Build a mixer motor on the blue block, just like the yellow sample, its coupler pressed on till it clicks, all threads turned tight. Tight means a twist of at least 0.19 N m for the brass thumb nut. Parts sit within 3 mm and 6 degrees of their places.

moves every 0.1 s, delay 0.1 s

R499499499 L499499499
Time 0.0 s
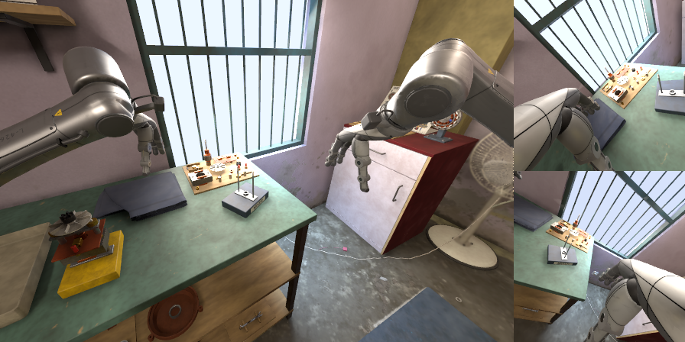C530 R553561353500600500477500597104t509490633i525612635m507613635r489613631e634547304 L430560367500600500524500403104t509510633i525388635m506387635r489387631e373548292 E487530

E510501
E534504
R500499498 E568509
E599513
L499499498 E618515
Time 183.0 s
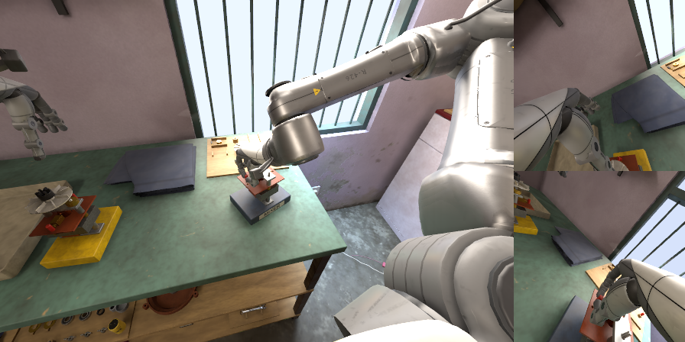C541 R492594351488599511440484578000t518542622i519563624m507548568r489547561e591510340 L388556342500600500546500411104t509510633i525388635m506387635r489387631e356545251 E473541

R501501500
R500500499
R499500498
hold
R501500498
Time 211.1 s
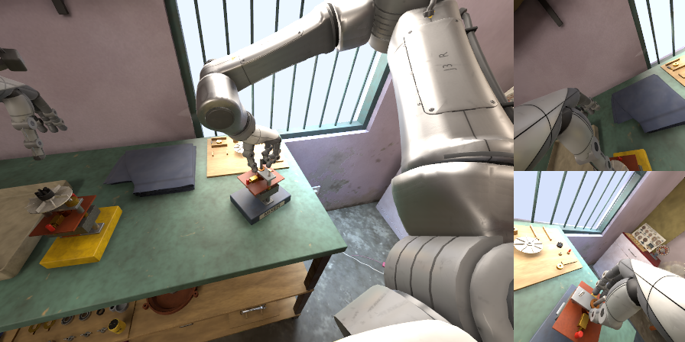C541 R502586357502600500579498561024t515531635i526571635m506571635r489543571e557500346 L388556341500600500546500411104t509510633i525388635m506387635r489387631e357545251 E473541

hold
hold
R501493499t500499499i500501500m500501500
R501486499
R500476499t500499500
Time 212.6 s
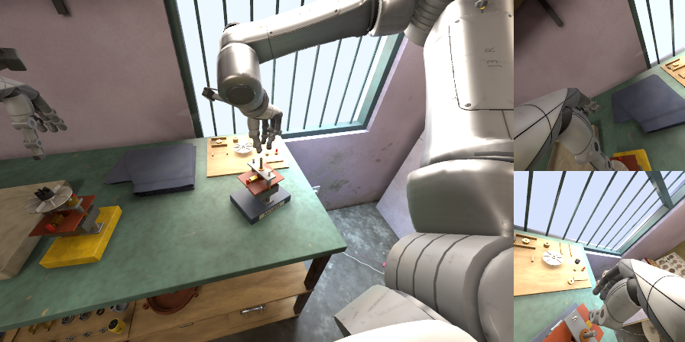C541 R503578370502600501546499589026t515530634i526572635m506572635r489543571e572499342 L388555341500600500546500411104t509510633i525388635m506387635r489387631e357545251 E473541

R504518518501481501500
R503517517501482501500
R503517517501482501500e515511500
R503517518501482501500e515511500
R503517518501481501500e515513500
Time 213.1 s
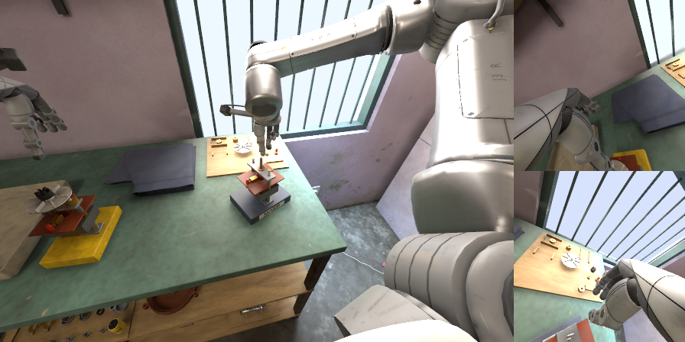C541 R505587380501600502514498599026t515530634i526572635m506572635r489543571e581505342 L388555341500600500546500411104t509510633i525388635m506387635r489387631e357545251 E473541

R504518518500481501500
R504518517500482501500
R503517518500482501500
R502517518500482501500
R503517518500482501500
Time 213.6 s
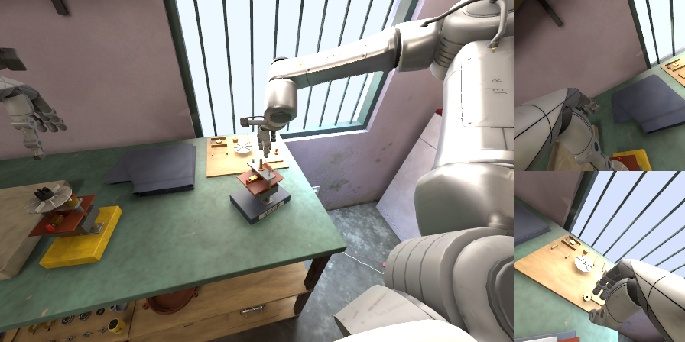C541 R506597390501600501480499598026t515530634i526572635m506572635r489543571e589512342 L388555341500600500546500411104t509510633i525388635m506387635r489387631e356545251 E473541

R503518517500481501500
R503518517501481501500
R503517517501482502500
R503516516500483502500
R503514515500485501500
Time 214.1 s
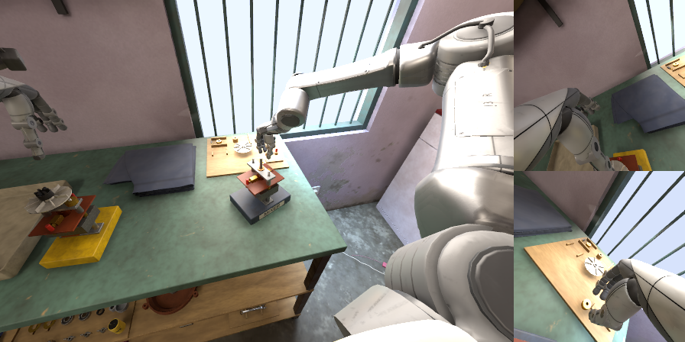C541 R507606399500600501449499586026t515530634i526572635m506572635r489543571e592519343 L388555341500600500546500411104t509510633i525388635m506387635r489387631e356545251 E473541

R502510511501490501500e497509505
R501506506501494501500
R500502502500497501500
hold
hold
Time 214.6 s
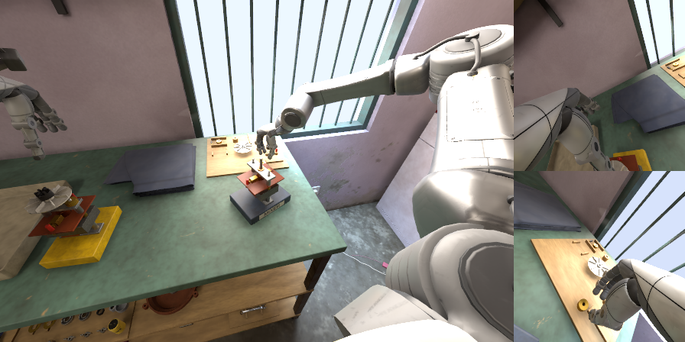C541 R508609403499600501440499580026t515530634i526572635m506572635r489543571e592522344 L388555341500600500546500411104t509510633i525388635m506387635r489387631e356545251 E473541

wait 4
R499499498
hold
hold
hold
R497502496
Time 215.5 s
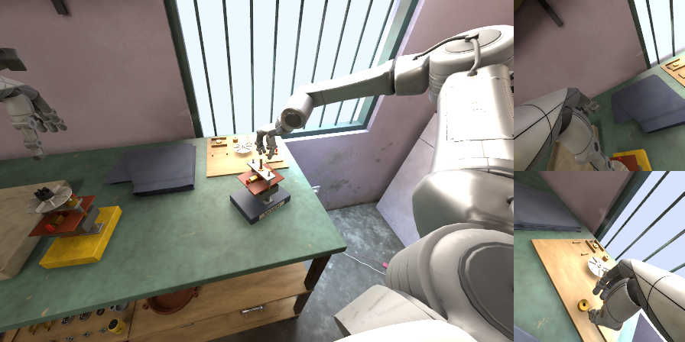C541 R508609403499600501440498580026t515530634i526572635m506572635r489543571e592522344 L388555341500600500546500411104t509510633i525388635m506387635r489387631e356545251 E473541

R493507493
R493512493
R495515495
R498515497
R500512498
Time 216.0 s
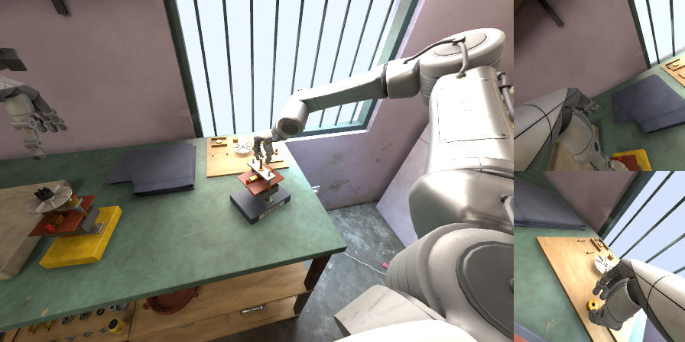C541 R505615401499600501440498580026t515530634i526572635m506572635r489543571e590523346 L388555341500600500546500411104t509510633i525388635m506387635r489387631e356545251 E473541

R500506499
R500501499
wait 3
Rt501504500i500497500m500497500
Rt501506500i500496500m500495500
Ri500495500
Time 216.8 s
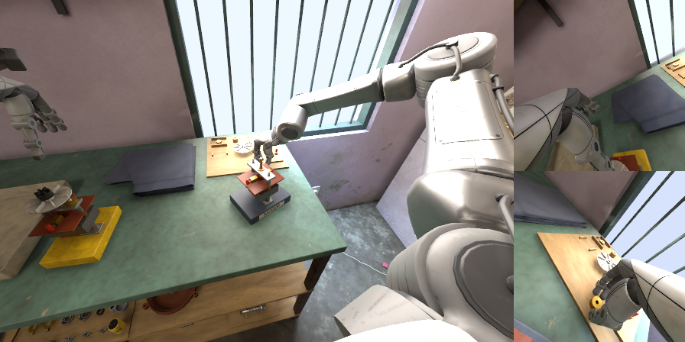C541 R505618401499600501440498580025t515530634i526571635m506571635r489543571e589525347 L388555341500600500546500411104t509510633i525388635m506387635r489387631e356545251 E473541

Rt501505500i500495500m500495500
Rt500500499i500495500m501500500
Rt501505498i499499499m500498499
Rt501511497i499497499m500496498r500500497
Rt501513497m500495498
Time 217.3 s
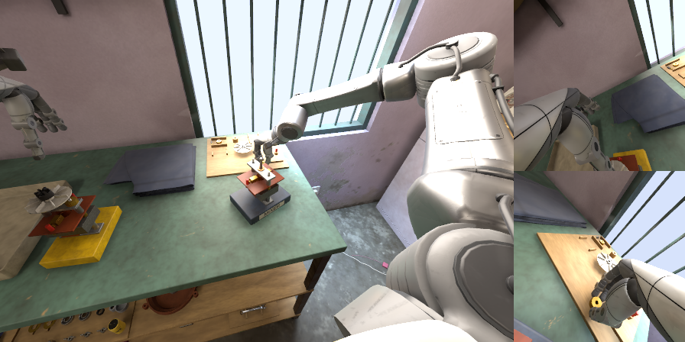C541 R505618401499600501440498580017t516534634i526567635m507567635r489543571e589525347 L388555341500600500546500411104t509510633i525388635m506387635r489387631e356545251 E473541

R499497498t501509498i499496499m500496499r500500497
R499492498t501508498i499495498m500496498r500500497
R500484498t501508498r500500497
R500475497t501509498m500495498r500500497
R501471491500503500500t501509497r500501497
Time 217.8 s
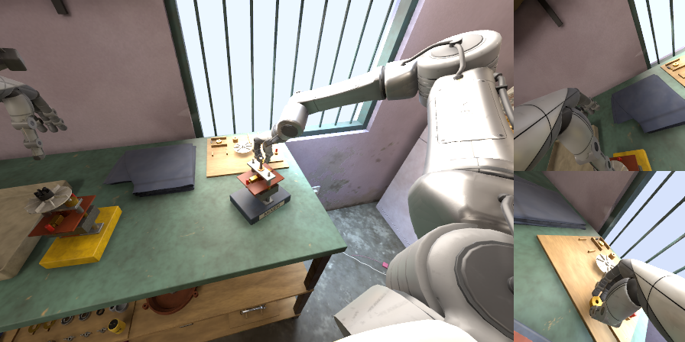C541 R505614401499600501440498580016t516535634i526567635m507567635r489543566e591522345 L388555341500600500546500411104t509510633i525388635m506387635r489387631e356545251 E473541

R500470482500506500500t501510497r500501497e503483492
R501470473500509500500t501511497r500501497
R501468465500513500500t501512497i499494499m499494498
R501467459500515499500t501512496i499494498r500501498
R501466457499515499500t501512496
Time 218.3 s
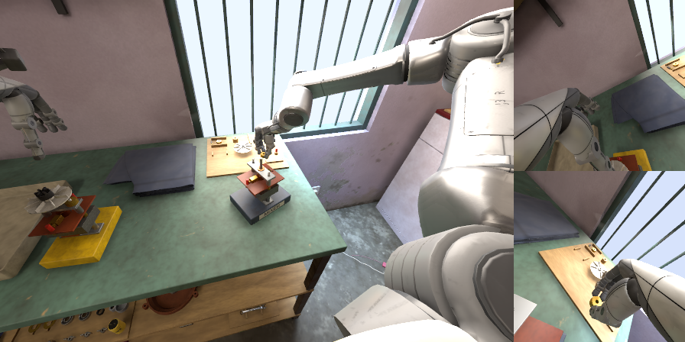C541 R506598389498600502453497588015t516536634i526567636m506567635r489545562e596513339 L388555341500600500546500411104t509510633i525388635m506387635r489387631e356545251 E473541

R501466457499516499500t501512497r500502499
R501467457499516499500t501512497
R501467457499516499500t501512497e493479493
R501467457499516499500t501512496e490478494
R501469458499515499500t500512496e487479495
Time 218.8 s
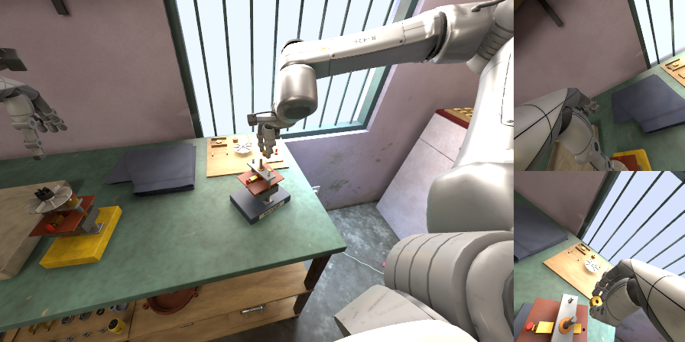C541 R507580367499600502481498598015t516536634i526567635m506567635r489547560e596503333 L388555342500600500546500411104t509510633i525388635m506387635r489387631e356545251 E473541

R502474461499514499500t500512496e485480496
R502483468499512499500t500512497
R501495476499509499500t500511497
R500508484499505499500t500512497
R500519492t500512496
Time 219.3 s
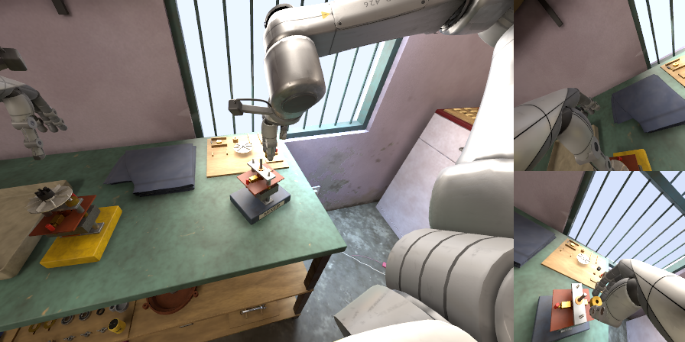C541 R507571351499600502501498600015t516536634i526567635m506567635r489547560e591497332 L388555342500600500546500411104t509510633i525388635m506387635r489387631e357545251 E473541

R500521497500501499500t500512496
R500517498t500512496
R500509498t500512497
R501503499t500511497
R501501499t500512497
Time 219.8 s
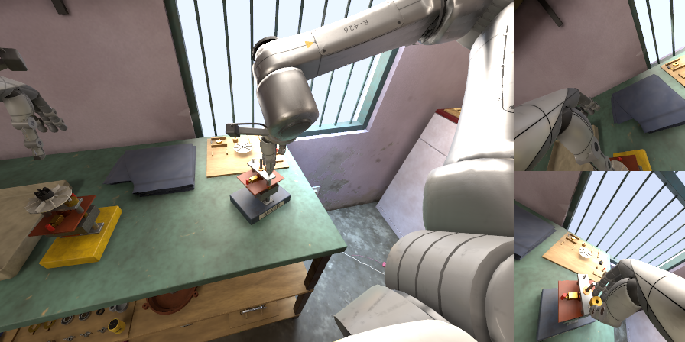C541 R507580349500600502503498600015t516536634i526567635m506567635r489547560e586498336 L388555342500600500546500411104t509510633i525388635m506387635r489387631e357545251 E473541

Rt500512496
R500499499t500512496
Rt500512496
Rt500511497
Rt499511497
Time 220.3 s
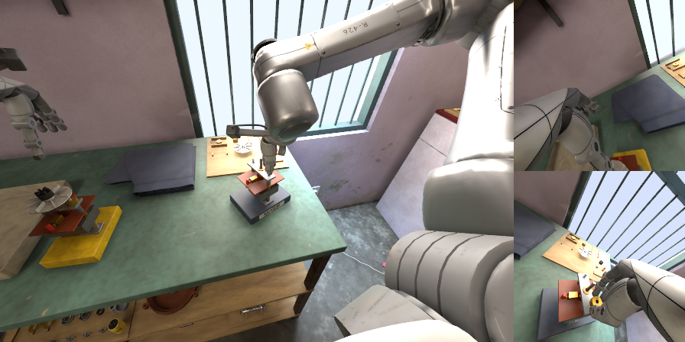C541 R507581349500600502503498600015t516536634i526567635m506567635r489547560e586498336 L388555342500600500546500411104t509510633i525388635m506387635r489387631e357545251 E473541

Rt499511497
Rt499512497
Rt499512497
R501499499t499512497
Rt499512496
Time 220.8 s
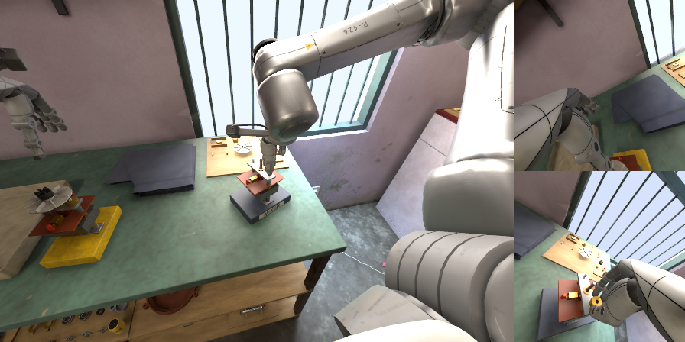C541 R507581349500600502503498600015t516536634i526567635m506567635r489547560e586498336 L388555342500600500546500411104t509510633i525388635m506387635r489387631e356545251 E473541

Rt499512496
Rt499512496
Rt499512496
Rt499512497
R500500500t499512497
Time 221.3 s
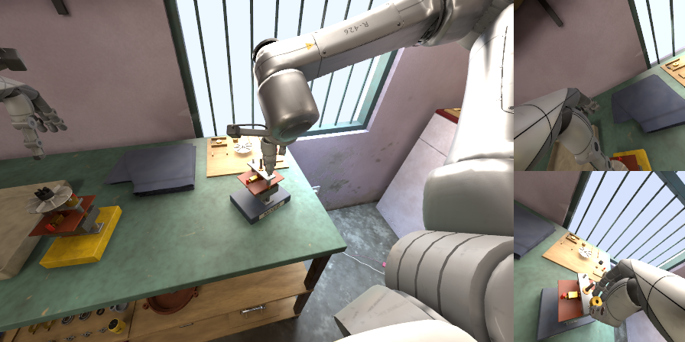C541 R508581349500600502503498600015t516536634i526567635m506567635r489547560e587498336 L388555342500600500546500411104t509510633i525388635m506387635r489387631e357545251 E473541

Rt499512497
R500502499499500501500t499512496
R500503499t499512496
R501503499500500500500t499512496
R501503499t499512496
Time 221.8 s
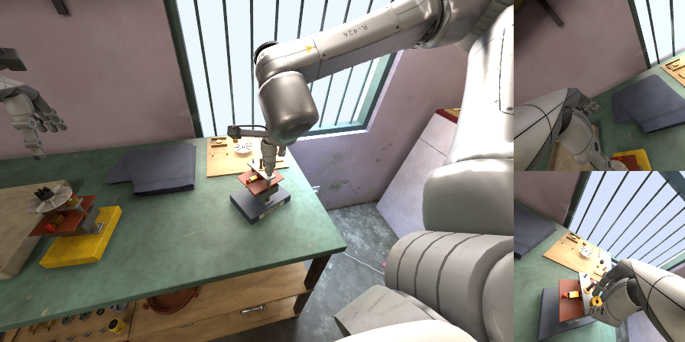C541 R507582349499600501503499600015t516536634i526567635m506567635r489547560e586499336 L388555342500600500546500411104t509510633i525388635m506387635r489387631e356545251 E473541

R500504499t499512497
R500504499t498512497
R501503499t498512497
R501502499t498512496
R500501499t498512496
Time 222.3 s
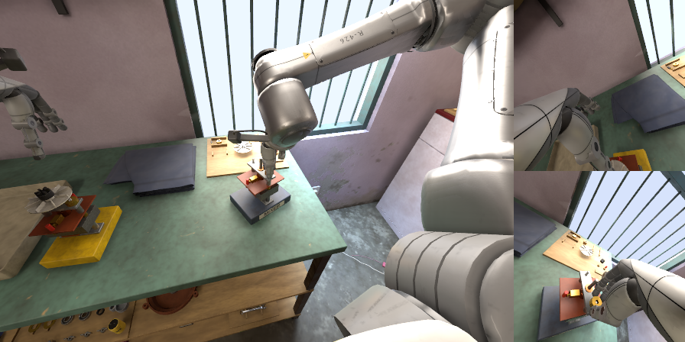C541 R508584349500600501503499600015t516535635i526567635m506566635r489547560e586500337 L388555342500600500546500411104t509510633i525388635m506387635r489387631e357545251 E473541

Rt498512496
Rt498512496
Rt498512496
Rt498514495i499494498m500494497
R500501499501501500500t499516495i499493498m500493497
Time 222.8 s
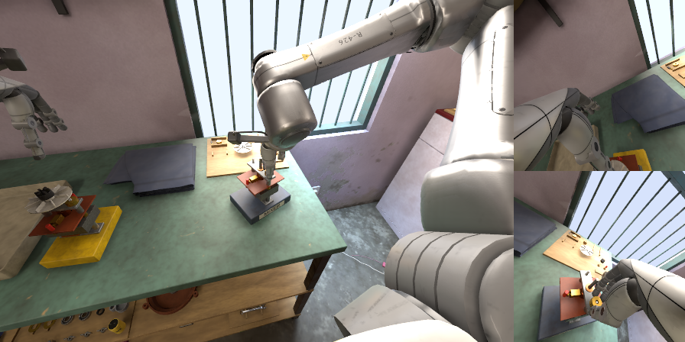C541 R507584349500600501503499600015t516535634i526567635m506566635r489547560e585500338 L388555342500600500546500411104t509510633i525388635m506387635r489387631e357545251 E473541

R500502500501503500500t499516495
R500501500501508499500t499516495
R500500500501516500500t499517494e477494507
R500501500500530500500t499517494
R500501500500542500500t498517494
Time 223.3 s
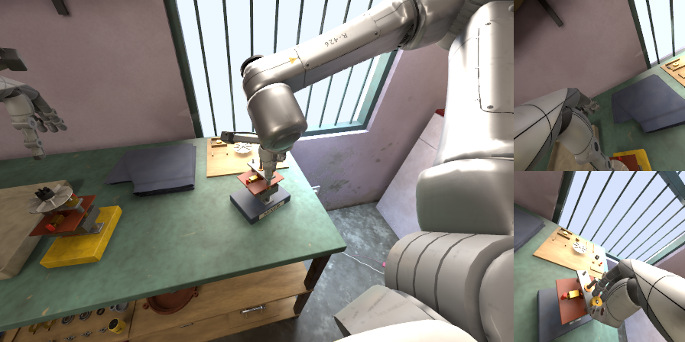C541 R507585350500600502521498598015t516535634i526566635m506566635r489547560e580499340 L388555342500600500546500411104t509510633i525388635m506387635r489387631e356545251 E473541

R499500500500548499500t498517495e452498514
R499500501500550499500t498517495
R500500501500550500500t498517495
R501501501500550500500t498517495e476509509
R501501501500550500500t498517494
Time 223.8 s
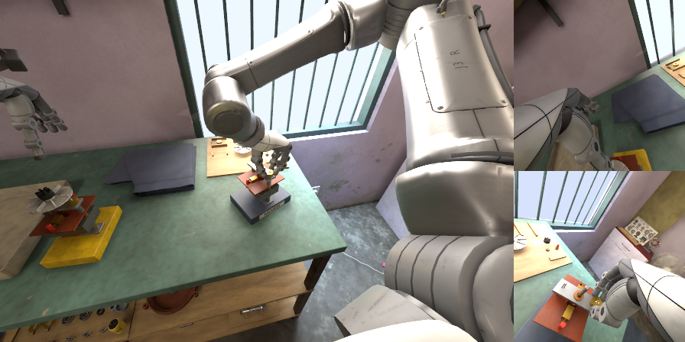C541 R507585350501600501589498547015t516535634i526566635m506566635r489547560e560499346 L388556342500600500546500411104t509510633i525388635m506387635r489387631e357545251 E473541

R500500501500550500500t498517494
R501500501500549500500t498516494e497513507
R501501501500546500500t498516495
R501500501500530500500t498516495
Rt498516495i498492498
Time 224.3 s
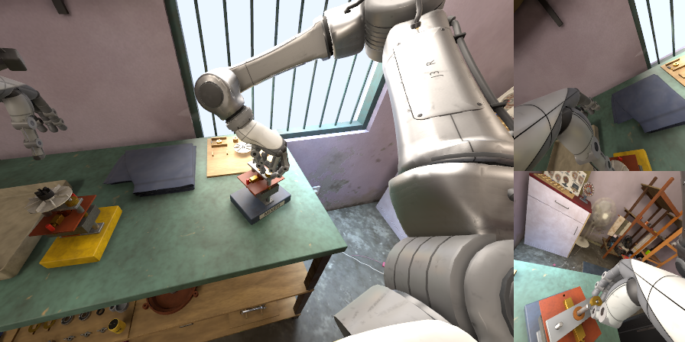C541 R507585350502600500592498461015t516536634i526567635m506567635r489547560e557504349 L388555341500600500546500411104t509510633i525388635m506387635r489387631e357545251 E473541

Rt498516495
Rt498516495
Rt498512497i499494499m500494498
Rt499504499i500498499m500498499
R501500500500498500500t500499500i500500499m500501500
R501501500500492500500i500501500
R501500499500484500500i500501500m500501500
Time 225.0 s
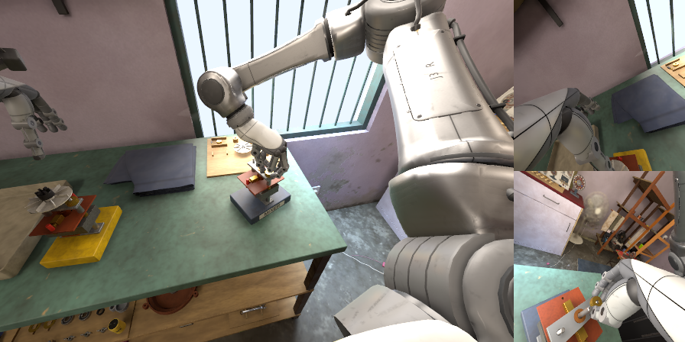C541 R507585350502600499593498462017t516534634i526568635m506568635r489547560e557504349 L388555342500600500546500411104t509510633i525388635m506387635r489387631e357545251 E473541

R500500498500470500500t500499500i500501500m500501500e492492497
R500500498500458500500t500498500i500502500m500502500
R501499498500452500500
R501498498500451500500i500501500e507491494
R501498498500451500500r500498504
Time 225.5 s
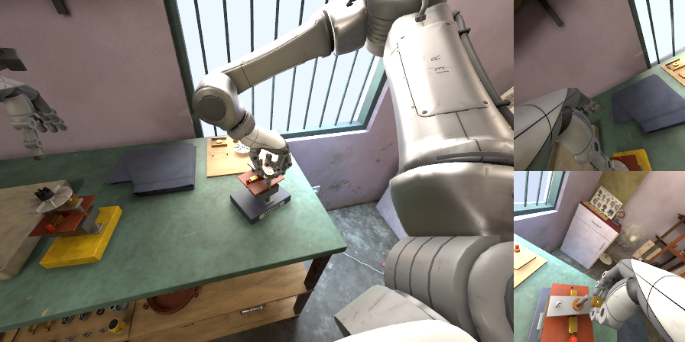C541 R507586350502600500598498519022t516532634i526570635m506570635r489547560e557501347 L388556341500600500546500411104t509510633i525388635m506387635r489387631e357545251 E473541

R501499498501451500500t500499500r500497507
R502499498501451500500m501500500r500497507e529495491
R502499498500451500500i500501500r500499506
R502498498500452501500r500500504
R502499499500455501500e551507485
